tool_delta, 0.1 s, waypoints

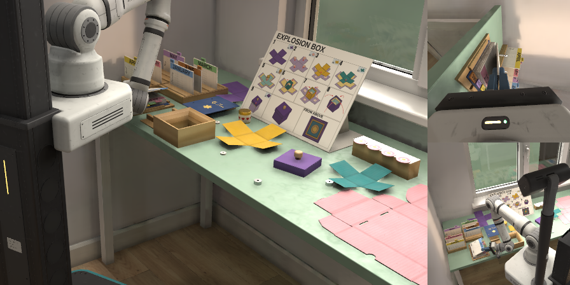R -260 684 1955, -18 26 95, -17 -96 23, 3. Base. Camera 713, 1 40 92, 100 -3 0

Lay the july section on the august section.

R500498501499501501497 B500500500
